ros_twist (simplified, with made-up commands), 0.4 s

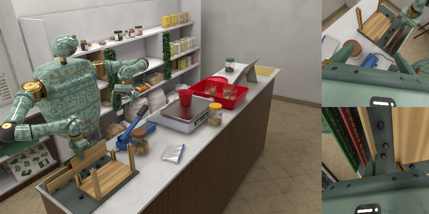R 358 -222 107, 1 0 -100, 100 0 1, 4. L 389 90 307, 31 -62 -72, -90 -45 0, 110. Base. Camera 1421 -816 942, -56 70 -44, 79 61 -5

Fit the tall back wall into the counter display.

right_twist: {linear: {x: 0.043, y: -0.002, z: 0.198}, angular: {x: 0.00, y: 0.00, z: 0.00}}
right_gripper: {position: 0.000}
left_twist: {linear: {x: 0.000, y: 0.000, z: 0.000}, angular: {x: 0.00, y: 0.00, z: 0.00}}
left_gripper: {position: 0.110}
cmd_vel: {linear: {x: 0.000, y: 0.000}, angular: {z: 0.000}}
